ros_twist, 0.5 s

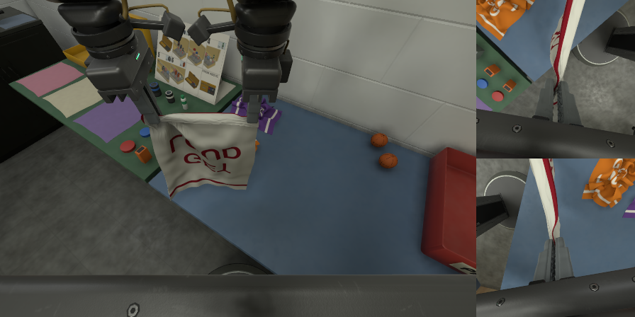R 401 -27 1182, 2 3 -100, 100 0 2, 3. L 401 158 1182, 2 -7 -100, -100 -4 -2, 8. Base. Head 0 54. Camera 123 0 1429, 58 0 -81, 0 -100 0

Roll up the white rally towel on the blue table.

right_twist: {linear: {x: 0.000, y: -0.002, z: 0.002}, angular: {x: 0.00, y: 0.00, z: -0.02}}
right_gripper: {position: 0.005}
left_twist: {linear: {x: 0.000, y: -0.001, z: 0.000}, angular: {x: 0.00, y: 0.00, z: 0.00}}
left_gripper: {position: 0.008}
cmd_vel: {linear: {x: 0.000, y: 0.000}, angular: {z: -0.249}}
head: {pan: 0.00, tilt: 0.00}
